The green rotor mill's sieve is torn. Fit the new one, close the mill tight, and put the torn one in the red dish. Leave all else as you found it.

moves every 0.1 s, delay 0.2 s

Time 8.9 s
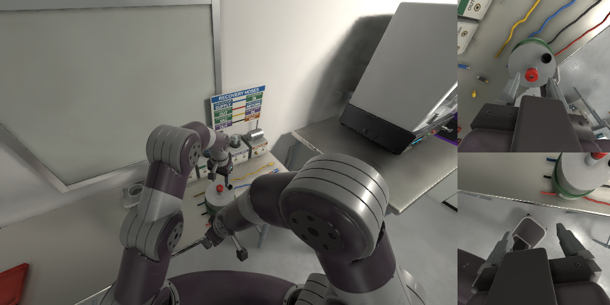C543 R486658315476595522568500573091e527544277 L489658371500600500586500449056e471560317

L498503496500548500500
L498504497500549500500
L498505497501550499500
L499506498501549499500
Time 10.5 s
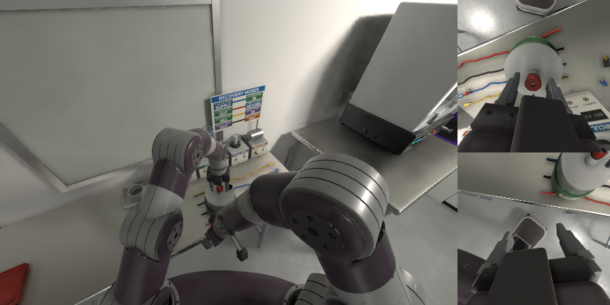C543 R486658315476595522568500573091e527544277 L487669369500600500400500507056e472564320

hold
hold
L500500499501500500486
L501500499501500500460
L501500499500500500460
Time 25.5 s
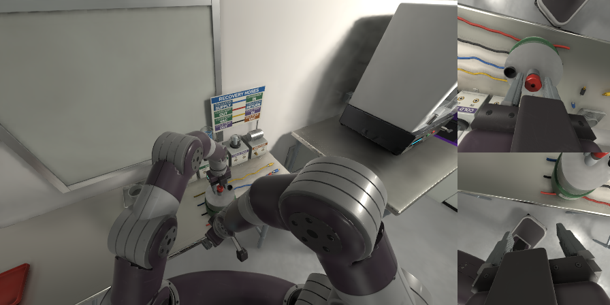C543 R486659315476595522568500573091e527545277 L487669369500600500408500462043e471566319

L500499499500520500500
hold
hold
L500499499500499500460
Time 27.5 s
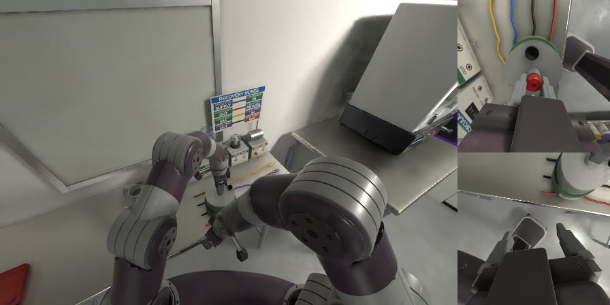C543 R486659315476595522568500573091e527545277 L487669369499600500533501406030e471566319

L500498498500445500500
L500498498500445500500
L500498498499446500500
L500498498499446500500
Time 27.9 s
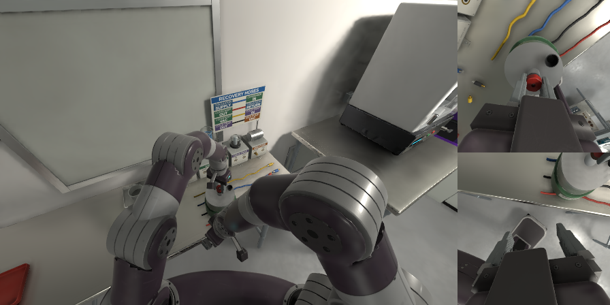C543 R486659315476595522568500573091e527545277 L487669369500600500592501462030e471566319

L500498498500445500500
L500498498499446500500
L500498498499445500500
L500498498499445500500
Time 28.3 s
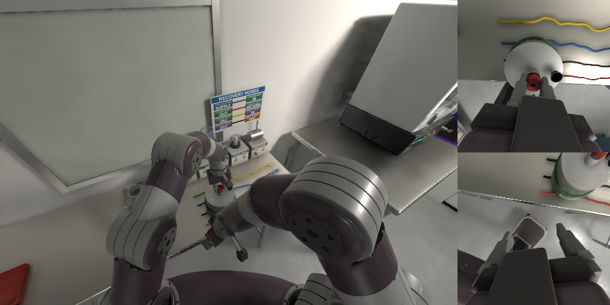C543 R486659315476595522568500573091e527545277 L487669369500600500591500542030e471566319

L500498498499446500500
L500498498499446501500
L500498498499445500500
L500498498499446500500
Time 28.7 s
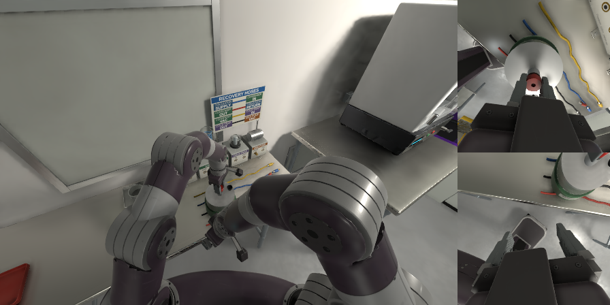C543 R486659315476595522568500573091e527545277 L487669369500600501529499596030e471566319

L500498498499446500500
L500498498499445500500
L500498498498445500500
Re501500500 L500498498499458500500e500498504
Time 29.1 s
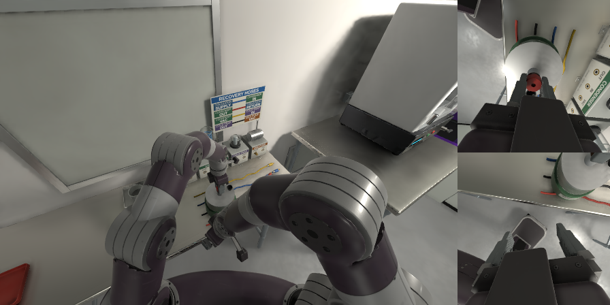C543 R486659315476595522568500573091e527545277 L487669369500600501449499586030e471566318

L500498498499480499500
hold
hold
hold
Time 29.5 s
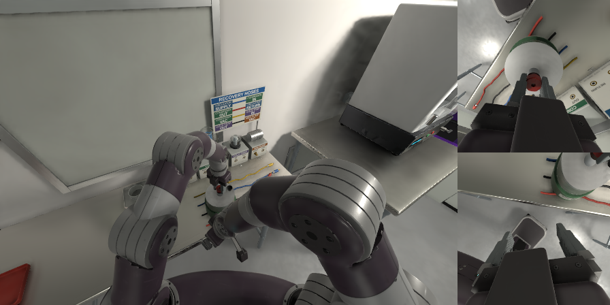C543 R486660315476595522568500573091e527546277 L487670369500600501415499552030e471566319

L500498498499500499513
hold
hold
L500499499500500500500
L500499500500512500500
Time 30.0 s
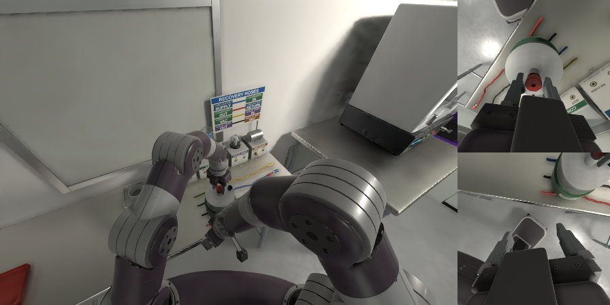C543 R486660315476595522568500573091e527546277 L487669369500600500415500552043e471566319

L500499500501535500500
L500499499501550500500
L501499498500554499500
L500499498500554499500
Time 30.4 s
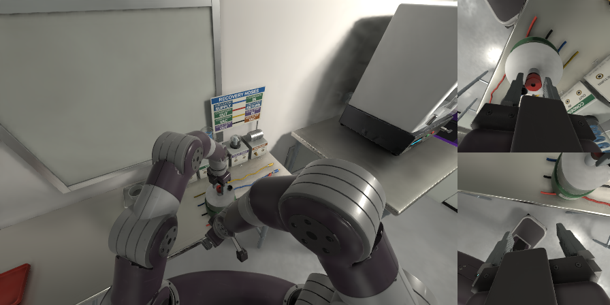C543 R486660315476595522568500573091e527546277 L487669369500600500430500571043e471566319

L500500499500555500500
L500500499500555500500
L500499499500555499500
L500499499501554499500
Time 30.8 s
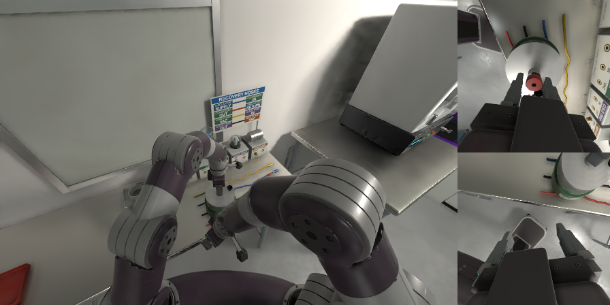C543 R486660315476595522568500573091e527546277 L487669369500600500505500600043e471566320

L500499499501554500500
L500499499500555500500
L500499499500554500500
L500499499500554499500
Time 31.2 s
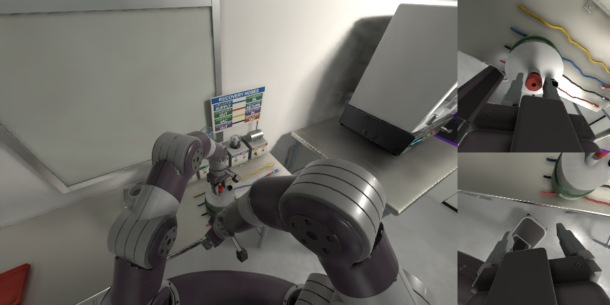C543 R486660315476595522568500573091e527546277 L487670369500600500577500563043e471566319

L500499499500555499500
L500499499501555500500
L500499499501554500500
L500499499500554500500
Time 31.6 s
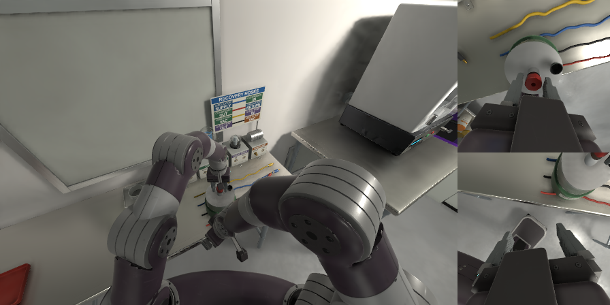C543 R486660315476595522568500573091e527546277 L487670369500600499599500485043e471567319

L500500499500554500500
L500500499501555500500
L500499499501555499500
L500499499500554499500
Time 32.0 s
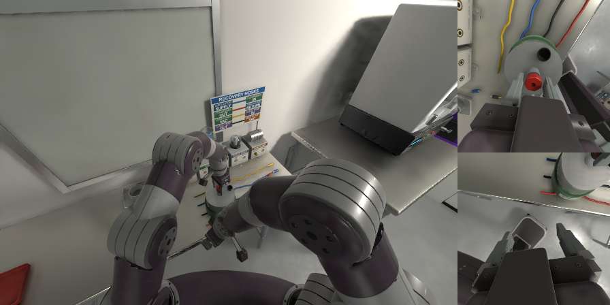C543 R486660315476595522568500573091e527546277 L487670369500600500556500417043e471567320

L500499499500554500500
L500499499501555500500
L500499499501555500500
L500499499501554500500
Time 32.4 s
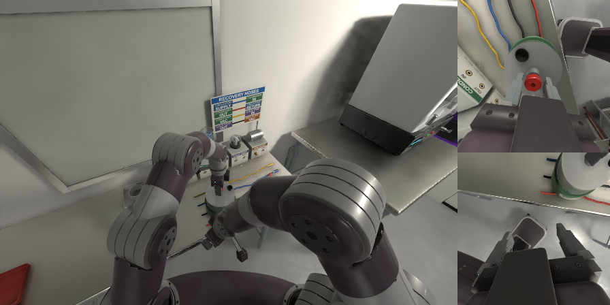C543 R486660315476595522568500573091e527546277 L487670369500600500476500403043e471567319

L500499499500554499500
L500499499500554499500
L500499499501555499500
L500499499501543500500
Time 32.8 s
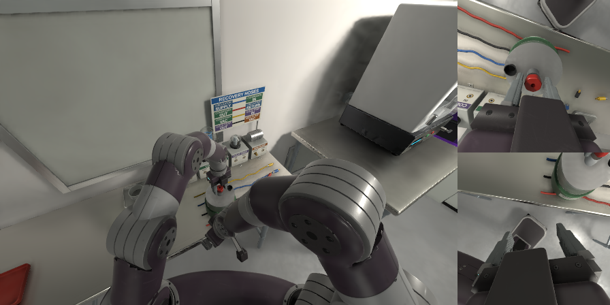C543 R486660315476595522568500573091e527546277 L487670369500600500412500452043e471567319

L500499499500520500500
hold
hold
L500499499501499500460
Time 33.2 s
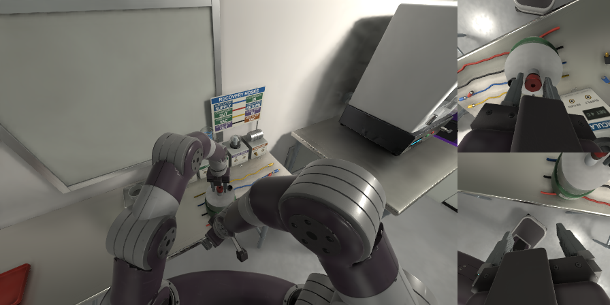C543 R486660315476595522568500573091e527546277 L487670369500600500400500510043e471567319

L500499499501500500460
L501499499500500500460
hold
L500499499500487500500
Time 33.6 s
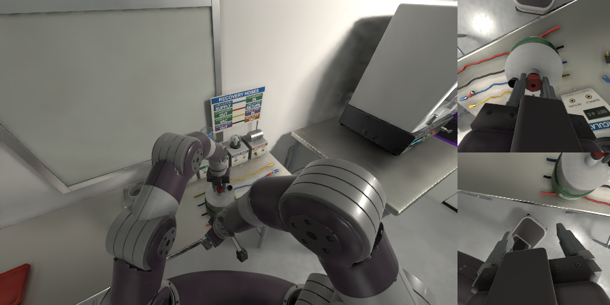C543 R486660315476595522568500573091e527546277 L487670369500600500400500510032e471567319

L500499499500465500500
L500499499500451500500
L500499499499446500500
L500499499499445500500
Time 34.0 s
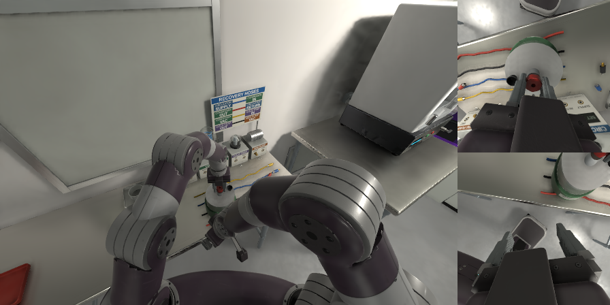C543 R486660315476595522568500573091e527546277 L487670369500600500401500485032e471567319

L500499499499445501500
L499499499499445501500
L499499499499446501500
L499499498499446501500
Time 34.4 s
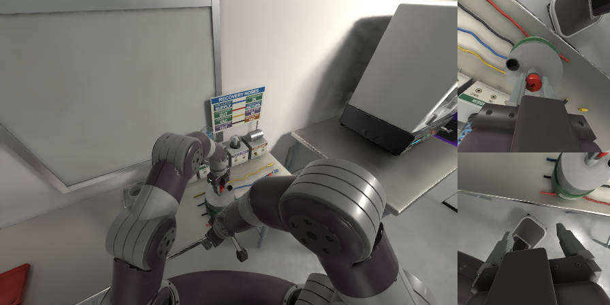C543 R486660315476595522568500573091e527546277 L487670369500600500444500417032e471567319

L499499498499446500500
L499499498499446500500
L499499498499445500500
L499499498498445500500
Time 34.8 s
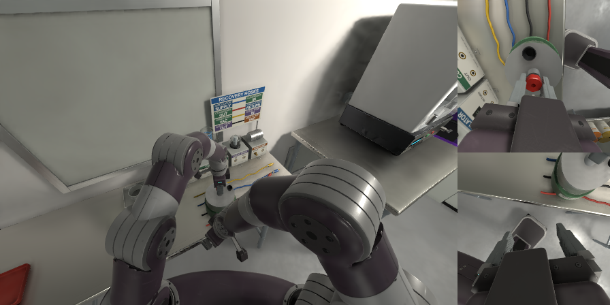C543 R486660315476595522568500573091e527546277 L487670369500600501523501403032e471567319

L499499498498445500500
L500498498499446500500
L500498497499446500500
L500498497499445500500
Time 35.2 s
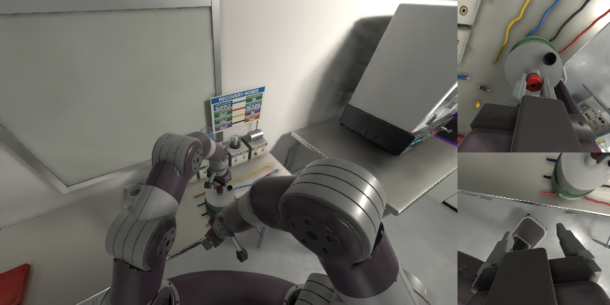C543 R486660315476595522568500573091e527546277 L487670370500600501588501452032e471567319

L500498497499445500500
L500498497499445500500
L500498497499445500500
L500498498499445500500
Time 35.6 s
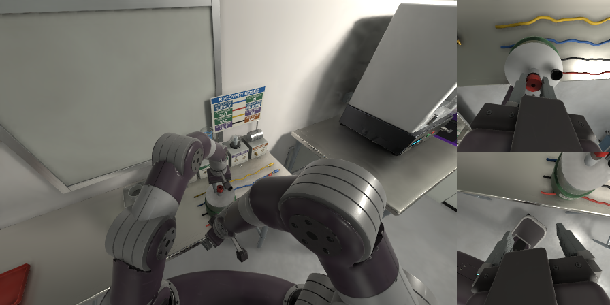C543 R486660315476595522568500573091e527546277 L487670369499600500595500532032e471567318

L501498498499446500500
L501498498499445500500
L501498498499445500500
L501498498499446500500
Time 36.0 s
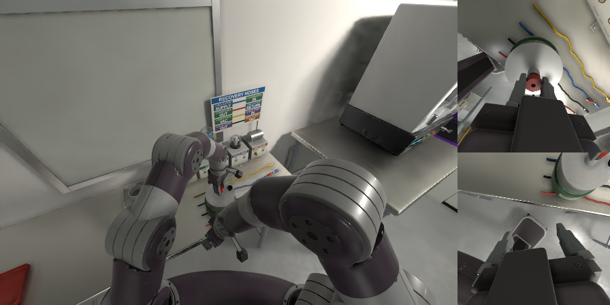C543 R487660315476595522568500573091e527546277 L487669369500600500540500592032e471567319

L501498498499445500500
L501498498499445500500
L501498498499446500500
L501498499499458500500
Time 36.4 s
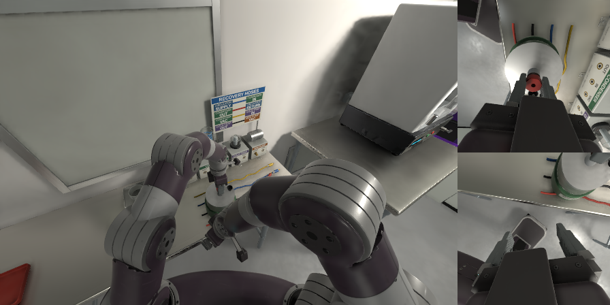C543 R487660315476595522568500573091e527546277 L487669369500600501458500591032e471567319

L501498499499480500500
hold
hold
L501498499499500499511
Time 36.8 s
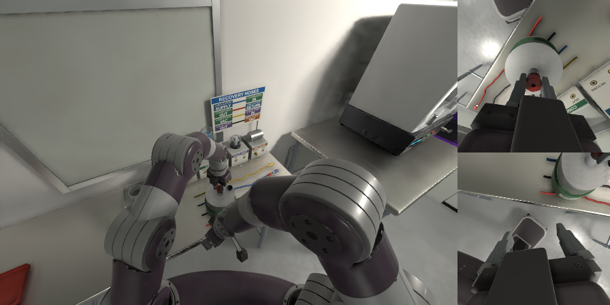C543 R487660315476595522568500573091e527546277 L487669369500600501415499553032e471567319

hold
L500498499500500500500
hold
L500499498500504500500
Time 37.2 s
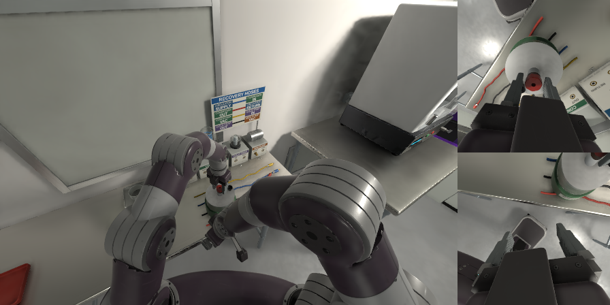C543 R486660315476595522568500573091e527546277 L487669369500600500415500552043e471567319

L500499498500523499500
L500499499500543499500
L500499499500553500500
L500500499500555500500
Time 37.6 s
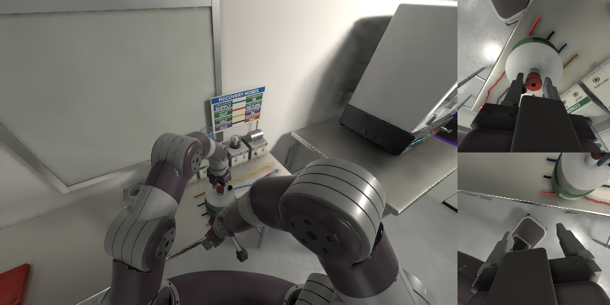C543 R486660315476595522568500573091e527546277 L487669369500600500423500564043e471566319

L500500499500555500500
L500499499501554499500
L500499499501554499500
L500499499500555500500
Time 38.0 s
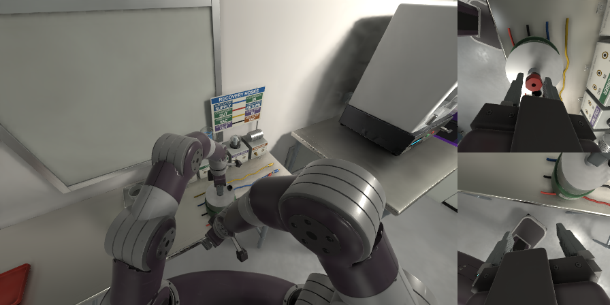C543 R486660315476595522568500573091e527546277 L487669369500600500495500600043e471567319

L500499499500555500500
L500499499500554500500
L500499499500554499500
L500499499500555499500
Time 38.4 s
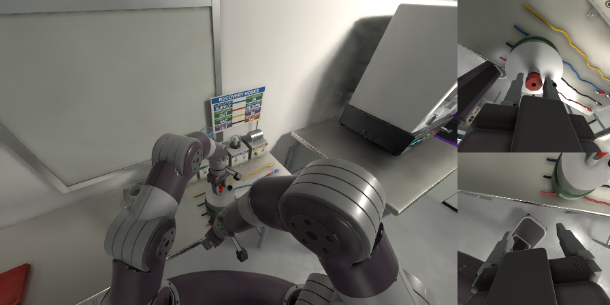C543 R486660315476595522568500573091e527546277 L487669369500600500571500571043e471567319

L500500499501555500500
L500500499501555500500
L500499498500554500500
L500499499500554500500
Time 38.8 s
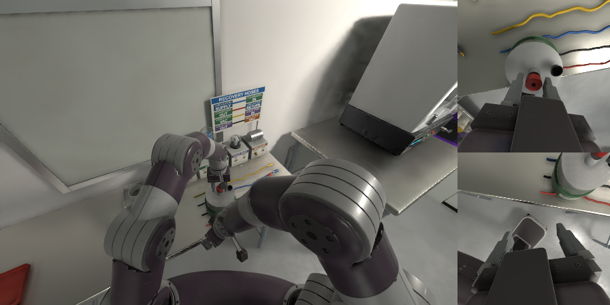C543 R486660315476595522568500573091e527546277 L487669369500600500600500496043e471567319

L500499499501554499500
L500499499501554499500
L500499499500555500500
L500499499500555500500
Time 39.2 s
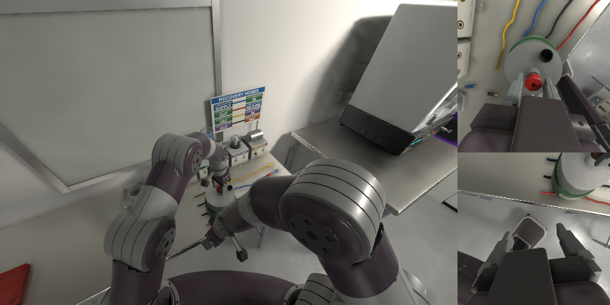C543 R486660315476595522568500573091e527546277 L487669369500600500564500423043e471567319

L500499499501554500500
L500499499501554500500
L500499499501555500500
L500499499500555499500
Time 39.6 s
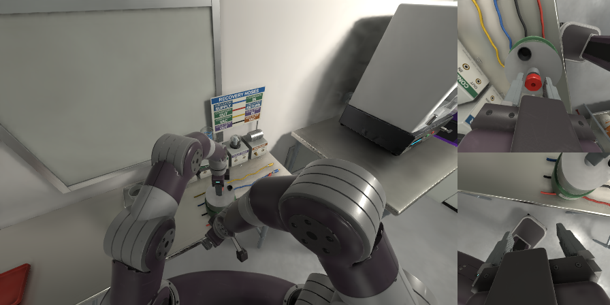C543 R486660315476595522568500573091e527546277 L487669369500600500487500401043e471567319

L500500499500554499500
L500500499501554500500
L500499499501554500500
L501499499501551499500
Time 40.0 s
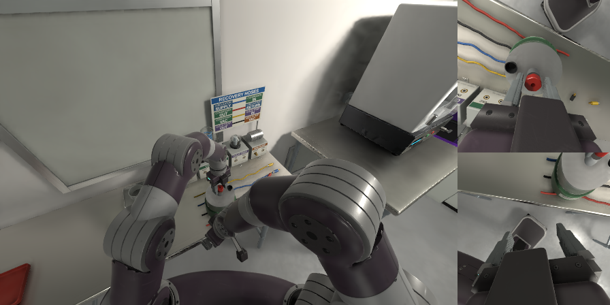C543 R486660315476595522568500573091e527546277 L487669369500600500418500443043e471567319

L500499499500532499500
L500499499500511500500
L500499499
L500499499500500500460
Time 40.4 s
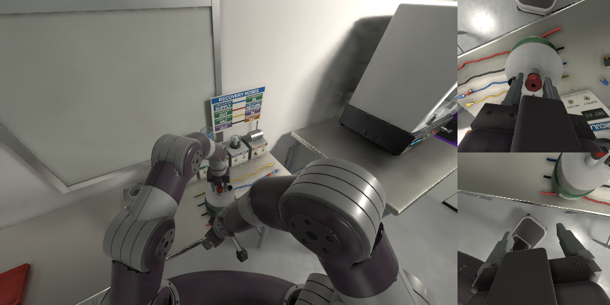C543 R486660315476595522568500573091e527546277 L487669369500600500400500508043e471567319

L500499499500500500460
L500499499500499500468
hold
L500499499500496500500
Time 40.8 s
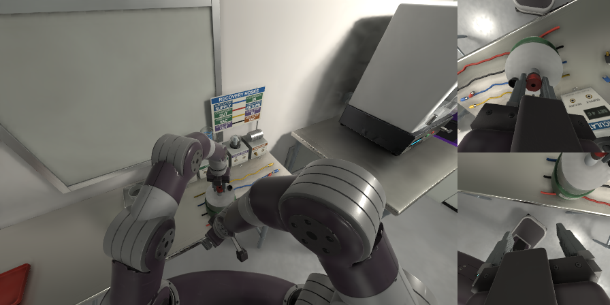C543 R486660315476595522568500573091e527546277 L487669369500600500401500510031e471567319

L500499499500478500500
L500499499500457500500
L500499499500448501500
L500499499500447501500
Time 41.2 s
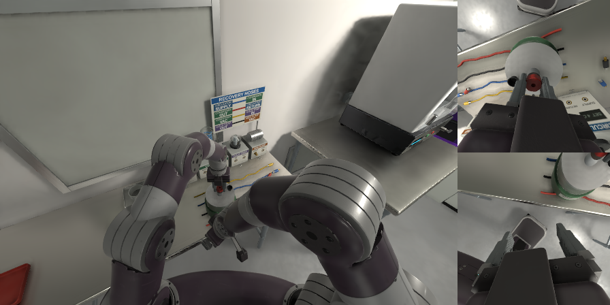C543 R486660315476595522568500573091e527546277 L487669369500600500400500495031e471567319

L500499499499446500500
L500498498499446500500
L500498498499446501500
L500498498499447501500
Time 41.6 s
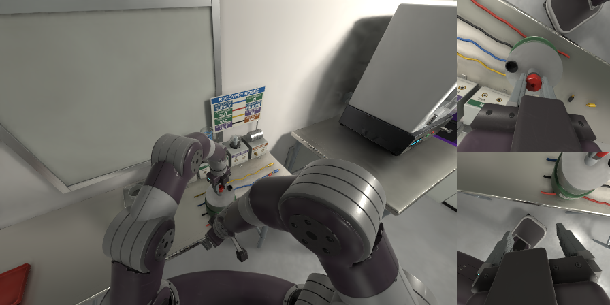C543 R486660315476595522568500573091e527546277 L487669369500600500434501425031e471567319

L500498498499447501500
L500498498499446500500
L500498498499446500500
L500498498499447500500
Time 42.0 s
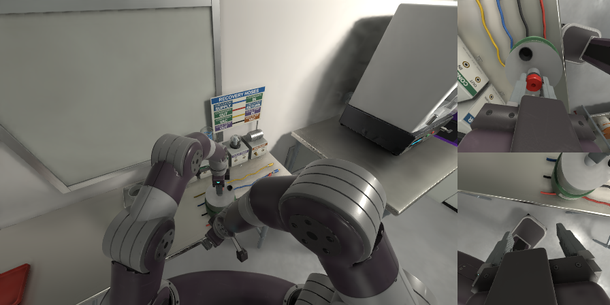C543 R486660315476595522568500573091e527546277 L487669369500600501510501401031e471567318

L500499498499446500500
L500499498499446500500
L500499498499447500500
L500499498500450501500
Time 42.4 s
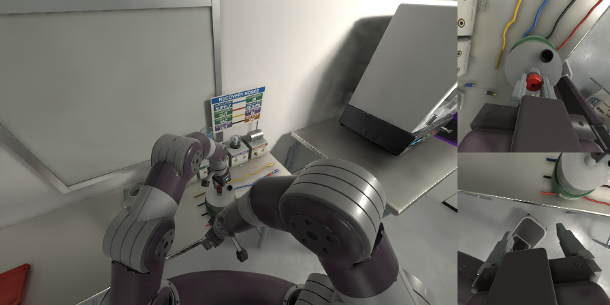C543 R486660315476595522568500573091e527546277 L487669369500600500580500440031e471567318

L500497498500469501500
L500496498
L500496499
L500496499500500499500
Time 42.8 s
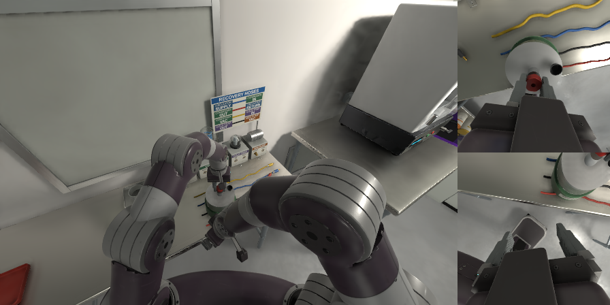C543 R486660315476595522568500573091e527546277 L487669369499600500600501503031e471567318

hold
L500499499500500500500
hold
hold
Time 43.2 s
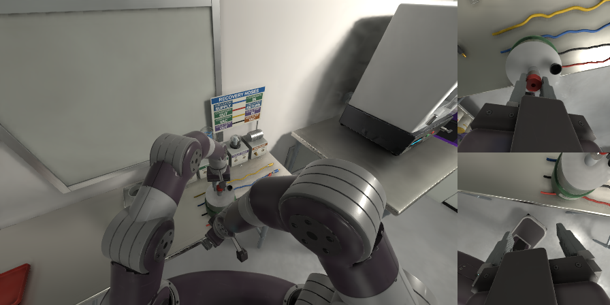C543 R486660315476595522568500573091e527546277 L487668369500600500600500504031e471566318

Re504503496 L500490498e498499494
L497482497
L484484491500501500500
L470492485
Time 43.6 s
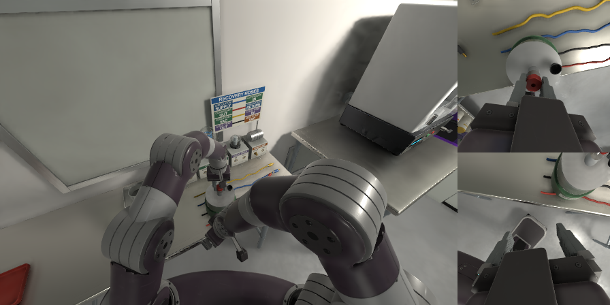C543 R486659315476595522568500573091e528546276 L487665369500600500600500504031e470565317

L460499480500501500500
L454502478
L453504477
L454505478
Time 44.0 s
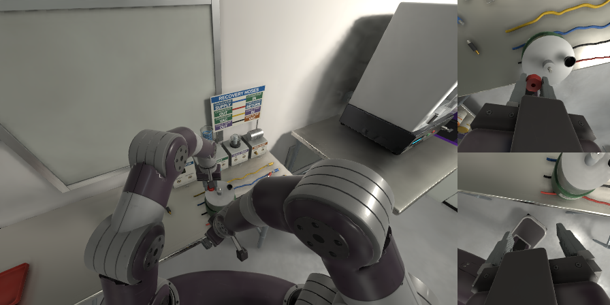C543 R486658315476595522568501573091e528545276 L475661364501600500600499503031e464559312

L459510479500499501500
L466516482
L475525487500499501500
L483534491
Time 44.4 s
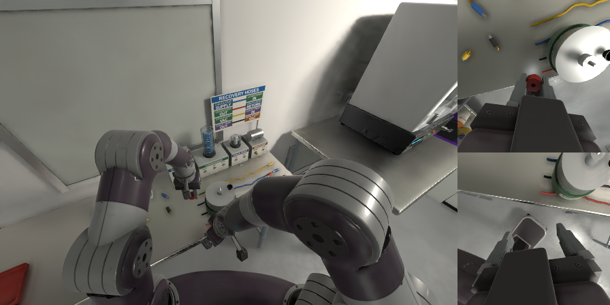C543 R486658315476595522568500573091e528546276 L456664355501600500600499503031e454555308

L491543495500499501500
L497548498500499501500
L500550499
L501549499
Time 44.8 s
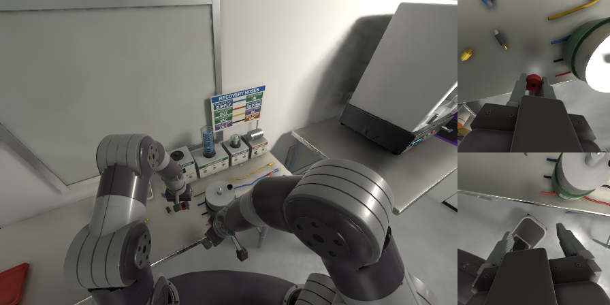C543 R487658315476595522568500573091e528545276 L448679351501600499600499504031e450563314

L501538499
L500525499
L500515498
L501509498
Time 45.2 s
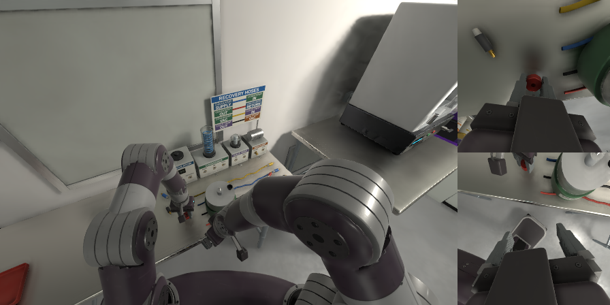C543 R487658315476595522568500573091e528545276 L448699350500600499600500505031e449577324

hold
L501500500
hold
hold
